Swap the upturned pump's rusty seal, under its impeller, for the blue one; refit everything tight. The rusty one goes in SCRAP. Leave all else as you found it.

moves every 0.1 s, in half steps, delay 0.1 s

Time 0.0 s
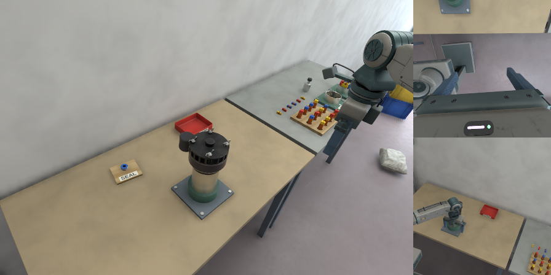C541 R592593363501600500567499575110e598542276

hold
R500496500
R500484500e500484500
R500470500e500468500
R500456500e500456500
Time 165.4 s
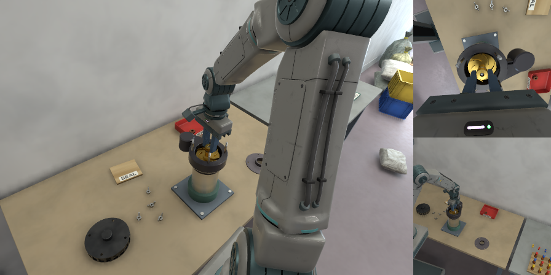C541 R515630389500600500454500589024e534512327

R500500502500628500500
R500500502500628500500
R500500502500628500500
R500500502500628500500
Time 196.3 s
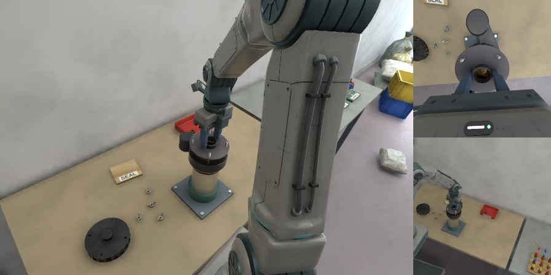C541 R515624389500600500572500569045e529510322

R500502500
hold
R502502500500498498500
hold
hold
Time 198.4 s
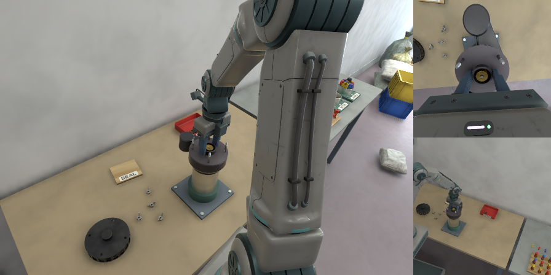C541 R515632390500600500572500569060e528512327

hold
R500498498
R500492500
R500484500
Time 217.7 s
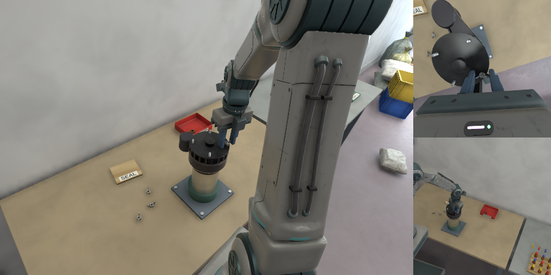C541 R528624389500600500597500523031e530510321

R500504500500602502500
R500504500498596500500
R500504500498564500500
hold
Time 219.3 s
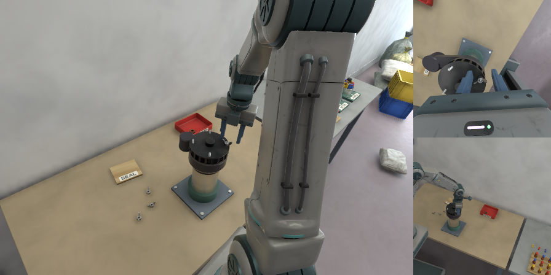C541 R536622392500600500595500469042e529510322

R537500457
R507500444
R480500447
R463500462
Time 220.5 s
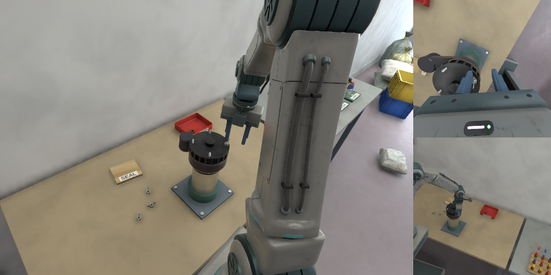C541 R537622391500600500595500469042e530510321

R504500442
R478500447
R458500463
R456500497
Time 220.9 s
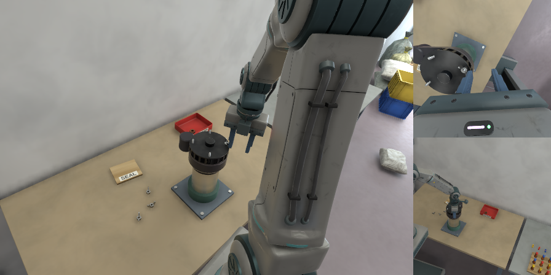C541 R535622382500600501595500469041e531507314

R463502529
R484502550
R509500559e503514547
R533500548e513512535
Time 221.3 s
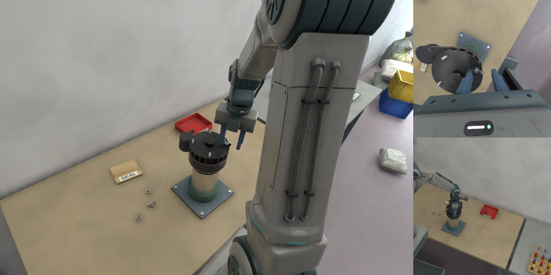C541 R531622389500600500595500469042e529509320

R547500520
R540500484
R525500456
R501500443
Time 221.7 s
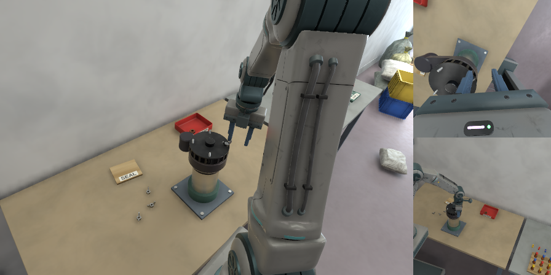C541 R538622388500600500595500469042e532509319

R476500446
R457500469
R454500503
R469502534
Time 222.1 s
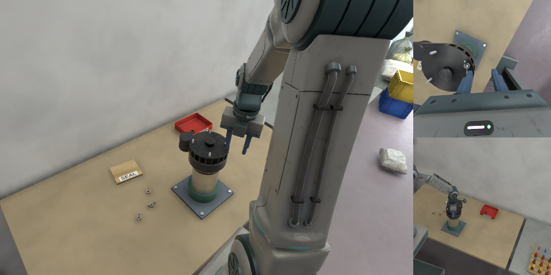C541 R532622382500600500595500469041e531507314

R487506553
R496510548500476502500
R491510523502436502500
R486508497502424500500
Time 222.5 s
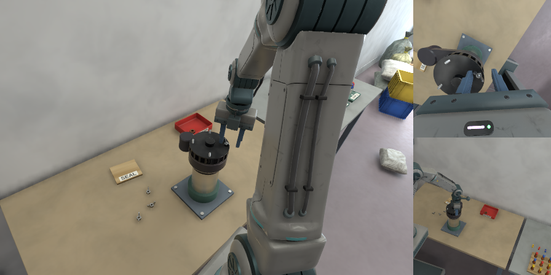C541 R530624390499600500599500488042e530510321

R488502489502448500500
R495502497500476500460
R500502502500492500460
R500500500500498500460
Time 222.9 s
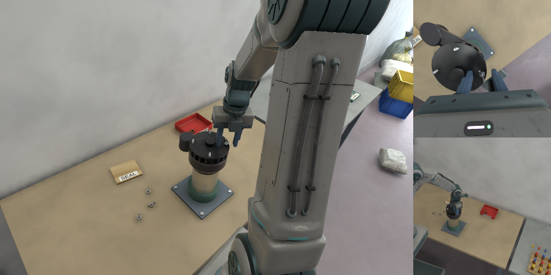C541 R528625389500600500599500513013e530510321

R500498498500502500487
hold
hold
R500498498500526500500
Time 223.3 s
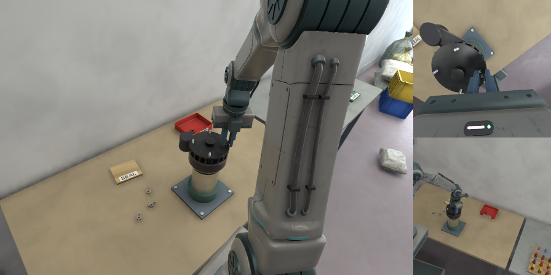C541 R528625389500600500599500512012e530510321

R500498498498574500500
R500498498498612500500
R500498498498628500500
R500498498500630500500
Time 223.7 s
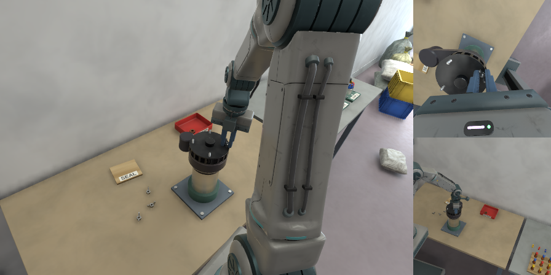C541 R528625389500600500586500450012e528510321

R500498500498628500500
R500498500500602500500
R500498500500556500500
hold
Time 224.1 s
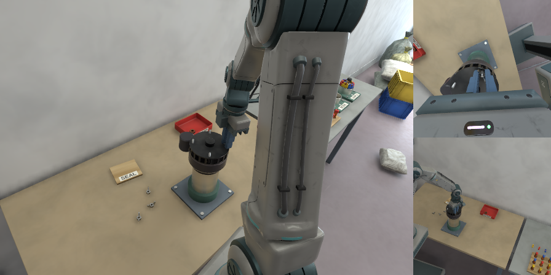C541 R528625389500600500537500407012e525510321

hold
hold
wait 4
R500496500500502500529
hold
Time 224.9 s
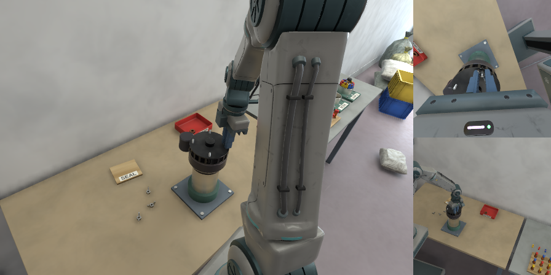C541 R528625389500600500536500407017e525510321

hold
hold
R500498500500502500500
R500494498500504500500
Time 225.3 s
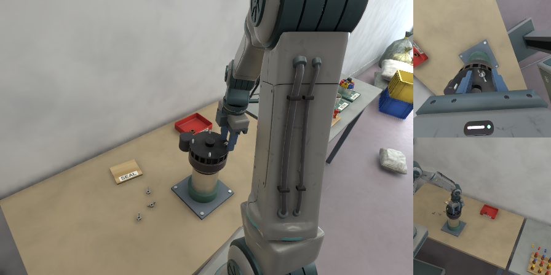C541 R528624389500600500535500406041e525510320

R500486500500506500500
R500480500500506500500
R486472499500506500500
R458466496500506500500
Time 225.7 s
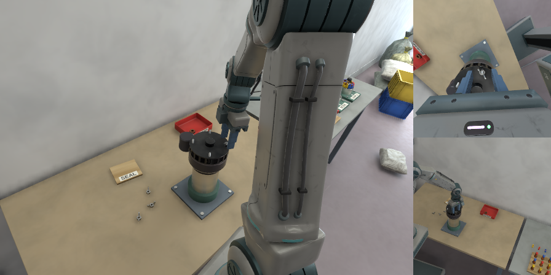C541 R527619389500600500530500405041e526509318

R425470495500506500500
R403484495500506500500
R391496492500506500500
R389500492500508500500
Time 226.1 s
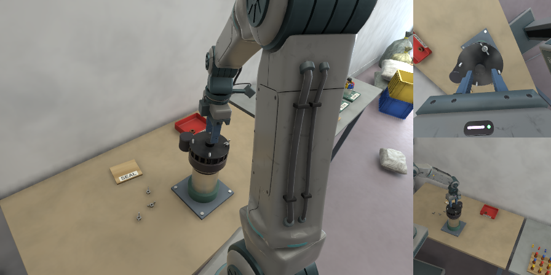C541 R510616388500600500526500404041e522508315

R389504492500508500500
R389512492500506500500
R393526493500506502500
R402544492500506502500
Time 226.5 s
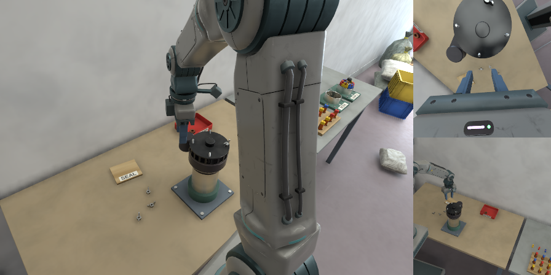C541 R488619386500600500522500402041e514511318

R416564493500506500500
R427580496500506500500
R442592496500506500500
R456600497500506502500e451544549
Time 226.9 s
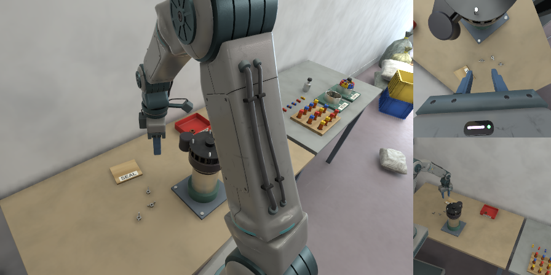C541 R471637385500600500517500401041e502518326

R466604497500506502500e453548552
R474606499500508500500e455552552
R480608498502506500500e453556550
R486610499502506500500
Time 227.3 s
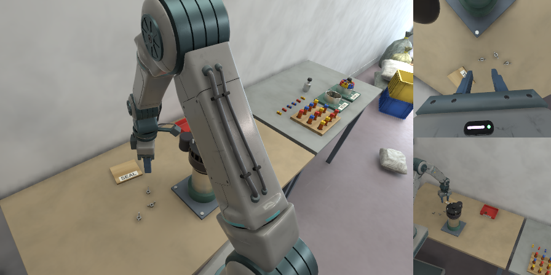C541 R466656385500600500513500401041e492528336

R494604499500506500500
R496596499500506500500
R498570500500506502500
R500534500
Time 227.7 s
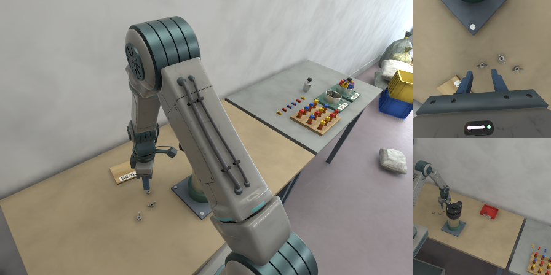C541 R465675385500600500509500400041e485540345

R502508500
hold
hold
R500520502502496500500
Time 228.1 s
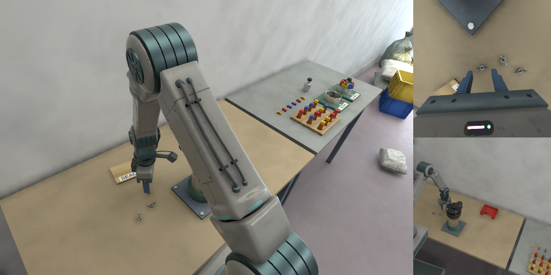C541 R465676385500600500508500400041e485541346

R500540502502492500500
R500548500500492498500
R500536500
R500522500
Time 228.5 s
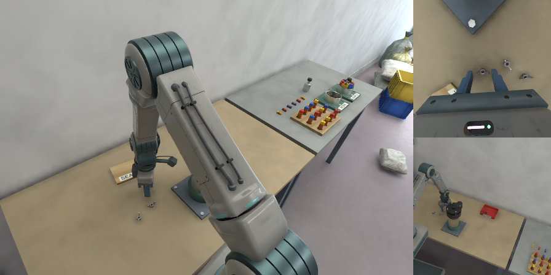C541 R465685385500600500512500401041e483547349

R500512500500500500460
R500506500500500500460
R500502500500500500467
hold
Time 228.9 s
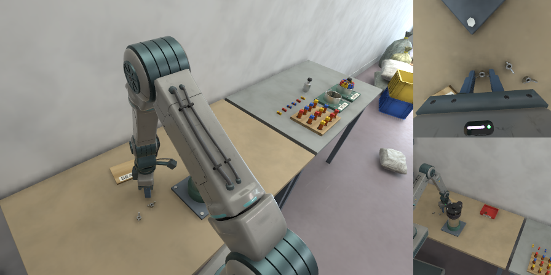C541 R465685385500600500512500401031e482548349

R500500500
R500490500
R500474498
R500444498
R502420500500498500500
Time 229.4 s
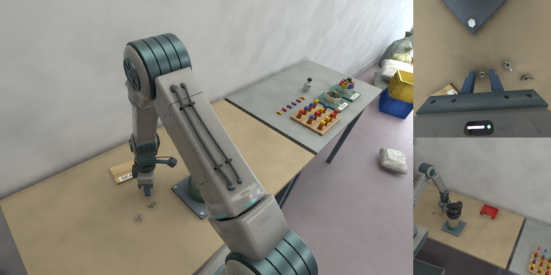C541 R465680385500600500512500401031e483544347

R504400501500486500500
R508392500500468500500e553428462
R512388502500430500500e569430469
R518388504500396500500
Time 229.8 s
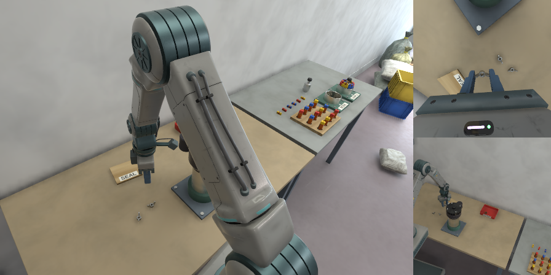C541 R466659385500600501536501407031e493530339

R524390505498378500500
R528392504498374500500
R536394505500372500500
R544398507500372500500
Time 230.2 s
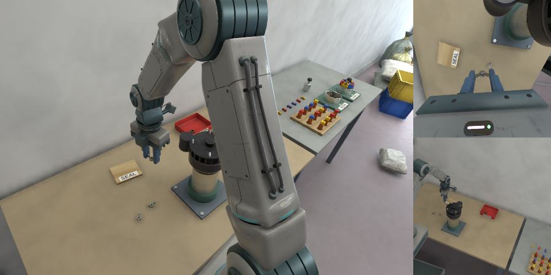C541 R472637386500600500594500467031e510518333

R556406507500372500500
R567414510500372500500
R581430512500374500500
R589446512500376500500
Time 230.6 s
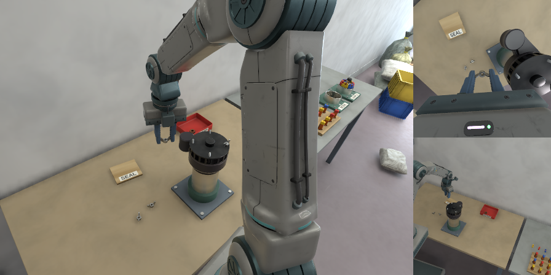C541 R485619387500600501585500552031e524512325

R591466512500376500500
R585480513500378500500
R555492509500416498500
R524498503500462498500
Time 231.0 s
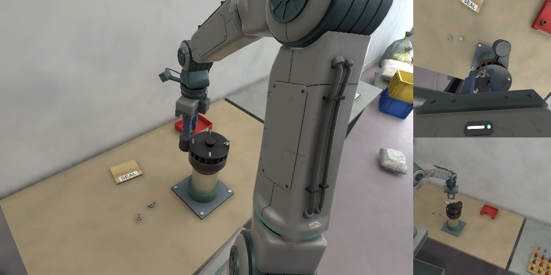C541 R502614390500600500522500597031e532509321

hold
R498500500
hold
hold
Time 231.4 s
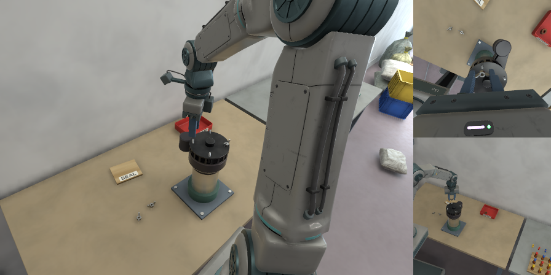C541 R502614390500600500521500598031e532509321

hold
R500502500
hold
hold
hold
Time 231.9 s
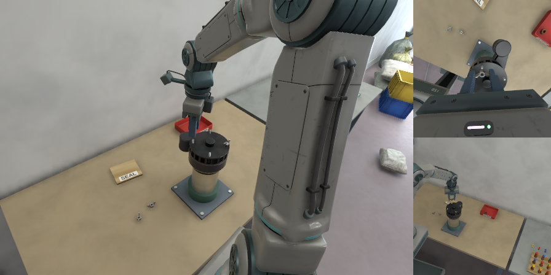C541 R502615390500600500521500598031e532509321

R498522500
R498544500
R500546500
R500530500
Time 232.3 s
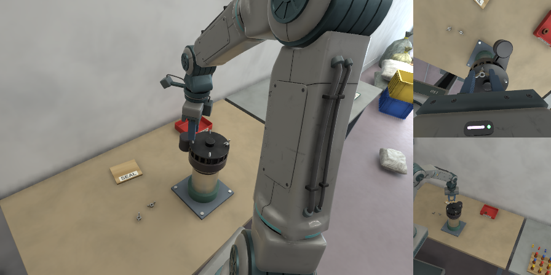C541 R502620390500600500521500598031e532511324

R500518500e507506516
R500520502500508500500
R500512502500540502500
R500506502500576500500
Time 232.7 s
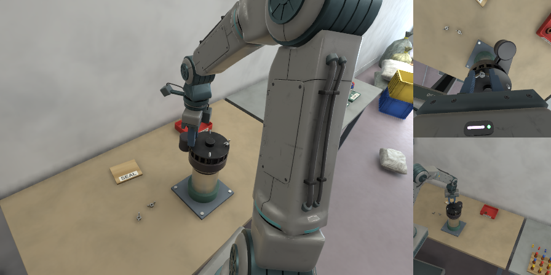C541 R502624390500600500531500595031e532512327

R500506502498596500500
R500506502500602500500
R500506502500604500500
R500506502500604500500
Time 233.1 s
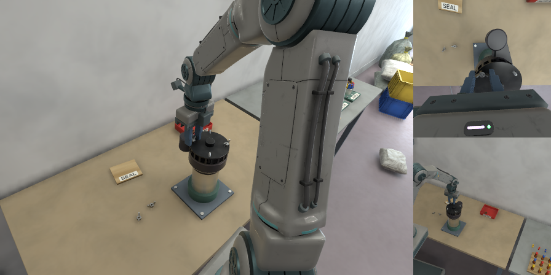C541 R502624390500600500579500562031e529511325

R500506502500602500500
R500506502500596500500
R500506502500564500500
hold
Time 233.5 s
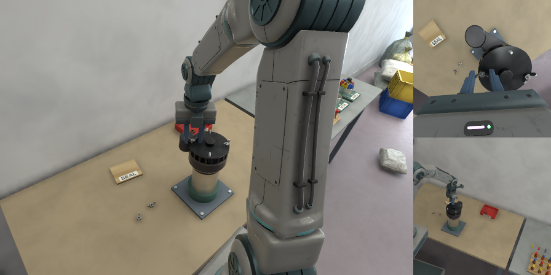C541 R502624390500600500600500496031e526511324

hold
hold
R500506502500502500511
hold
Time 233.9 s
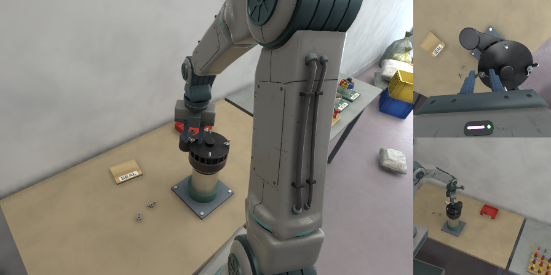C541 R502624390500600500600500494032e526511324

hold
hold
R498492487
R494484468
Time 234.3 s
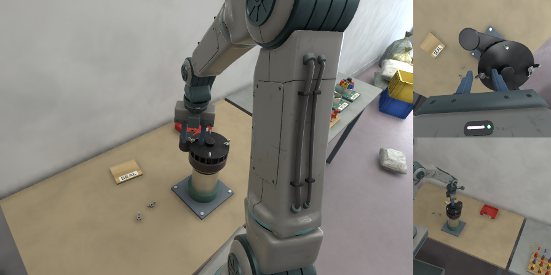C541 R502624389500600500600500493042e526511324

R477482463
R452488476
R442498505
R452502535
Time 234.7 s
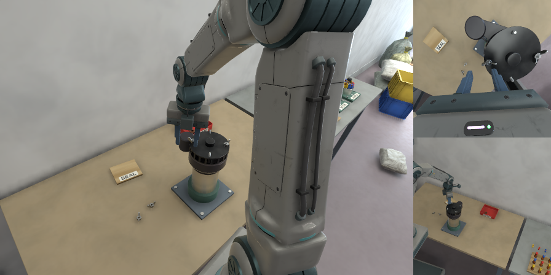C541 R493622386500600500600500493042e524510321

R480500551
R507500558
R529500547
R543502519
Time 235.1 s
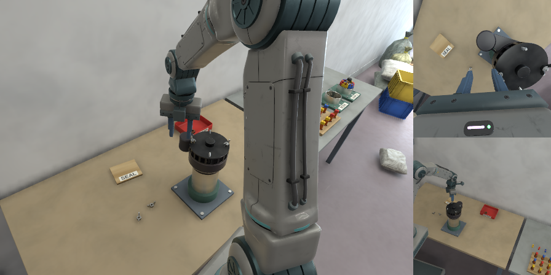C541 R494622395500600500600500493041e522513328

R542500484
R531500457
R509500443
R483500442
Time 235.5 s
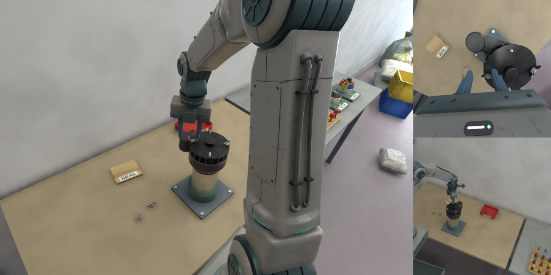C541 R499622389500600501600500493042e525511323

R462500464
R455500501
R463500531e491516535
R481500555
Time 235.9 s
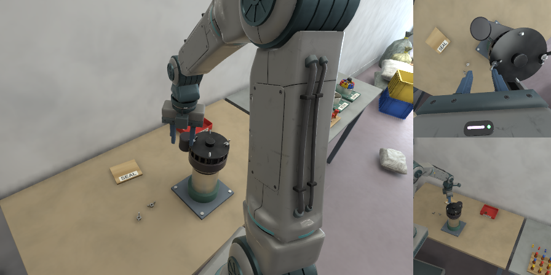C541 R492622387500600500600500493042e523511323

R509500557
R532500545
R542502515
R542500482
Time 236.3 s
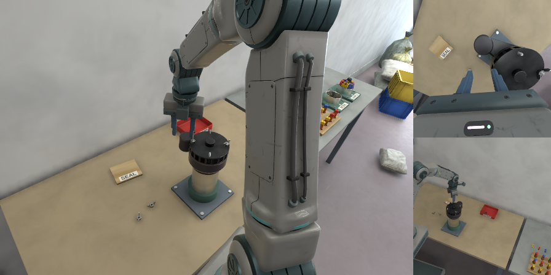C541 R496622395500600500600500493041e524513328

R527500457
R506500440
R480500445
R460500467
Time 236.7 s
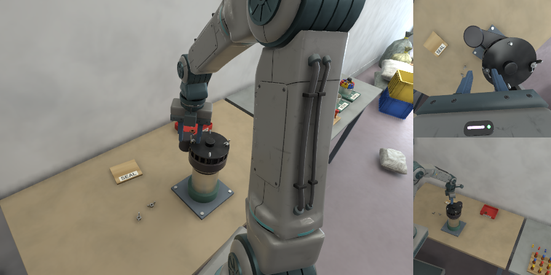C541 R497622385500600501600500493042e525510321

R456500505
R464502538
R485500554
R511500557
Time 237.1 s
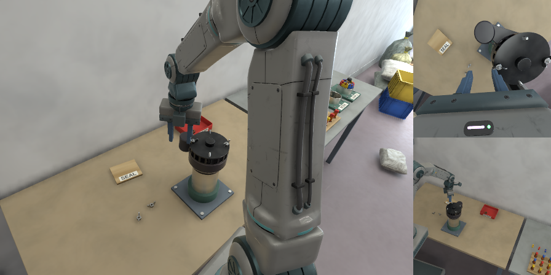C541 R491622390500600500600500493042e523512326

R533500539
R545500509
R539502477
R526506452
